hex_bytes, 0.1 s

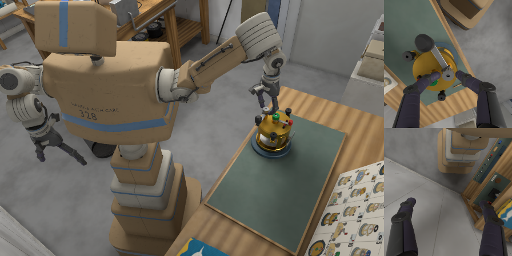R -484 714 543, 0 100 0, 99 0 -16, 126, tips 0 -74 146, 0 74 147. L 228 793 808, 0 100 0, -46 0 89, 29, tips 0 23 146, 0 -23 146. Base. Camera 999, -6 74 67, 100 8 0

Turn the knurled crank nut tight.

8008008008008008000008008008008008008008027FF8077FB7FC56BCD68007CC800800835801800800800
